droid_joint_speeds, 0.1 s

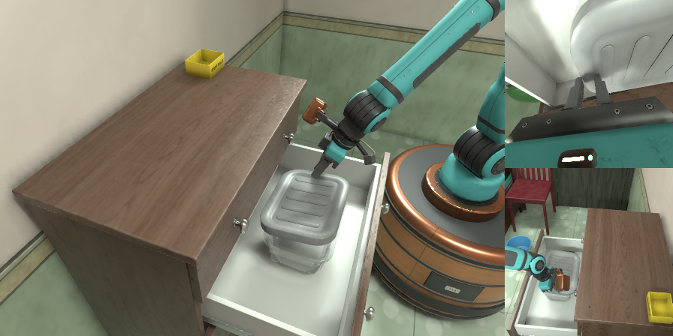R joints 5 3 133 -26 26 63, 624 -97 170, 33 -22 -92, 71 70 9, 21. Camera 1083 500 816, -30 -69 -66, -92 39 1

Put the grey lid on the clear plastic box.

[0.00, 0.07, 0.04, -0.11, -0.10, 0.12, 1.00]
